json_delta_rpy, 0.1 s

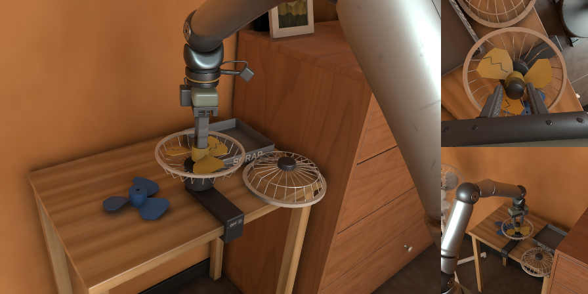R 610 -18 145, 0 0 -100, -89 45 0, 39. Camera 34 387 521, 68 -54 -49, -60 -80 6

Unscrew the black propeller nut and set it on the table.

{"arm": {"grip": 0.00}}
